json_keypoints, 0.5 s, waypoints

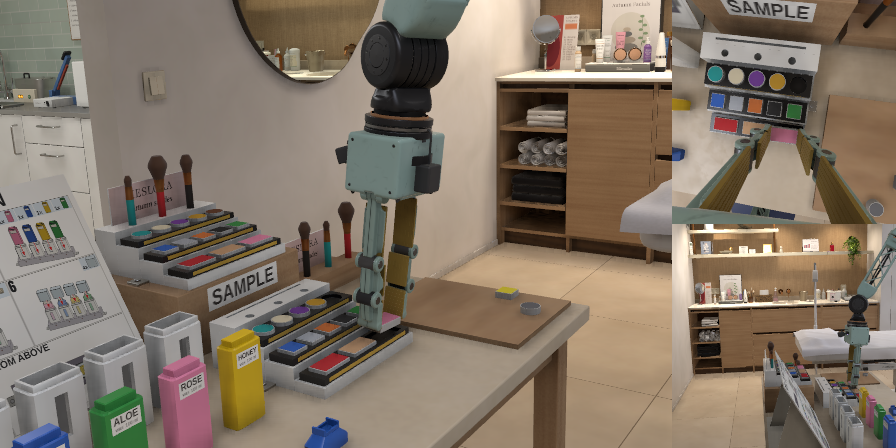R 687 -92 65, 9 7 -99, 1 -100 -7, 51. Camera 93 798 455, 58 -77 -25, -81 -59 -5
{"arm": {"points": [676.3, -100.7, 184.3, 686.8, -57.2, 67.5, 687.5, -127.6, 62.7]}}

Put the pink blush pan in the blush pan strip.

{"arm": {"points": [674.9, -102.0, 174.3, 685.5, -63.9, 57.1, 686.0, -123.6, 53.0]}}
